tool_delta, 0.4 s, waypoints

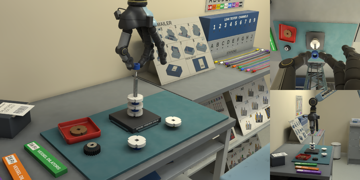R 9 280 920, 0 100 0, 77 0 64, 20, tips 0 -23 175, 30 96 176, 0 20 178, -30 94 176. Camera 505, 1 38 92, 100 -2 0

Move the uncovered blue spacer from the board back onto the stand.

R500501544500500500485t500511496i500500500m500484494r500500500
